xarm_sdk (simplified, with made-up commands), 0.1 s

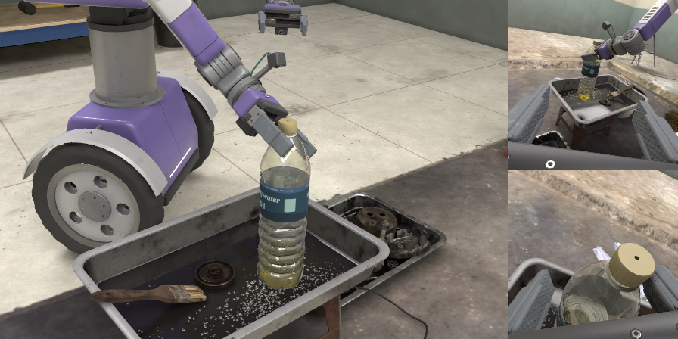R 514 -459 485, 74 -51 -45, -30 -84 45, 94. L 403 73 557, 20 -98 -7, -98 -20 4, 94. Camera 618 -1321 907, -18 86 -47, 98 21 1
right.set_servo_cartesian([514.0, -459.4, 485.5, 134.7, -50.2, 18.3])
right.set_gripper_position(848)
left.set_servo_cartesian([402.9, 72.8, 557.4, 151.9, -85.4, -50.5])
left.set_gripper_position(850)

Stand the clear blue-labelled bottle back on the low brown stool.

right.set_servo_cartesian([512.3, -458.3, 485.9, 134.6, -50.2, 18.3])
right.set_gripper_position(850)
